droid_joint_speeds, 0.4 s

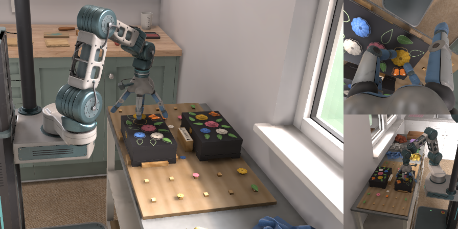R joints 71 -113 11 116 0 54 -30, 363 68 136, 0 0 -100, 30 95 0, 31, tips 0 -26 156, 108 0 151, 0 24 155, -103 0 153. Torso joints 535. Base. Camera 46 -1431 837, 26 87 -42, 96 -25 7

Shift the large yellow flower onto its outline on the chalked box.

[0.00, 0.02, 0.00, 0.00, 0.00, 0.00, -0.03, 0.90, 0.000, 0.000, 0.000, 0.000, 0.000, 0.000, 0.000, 0.000, 0.000, 0.011, 0.000, 0.006, 0.000, 0.000, 0.000, 0.000]
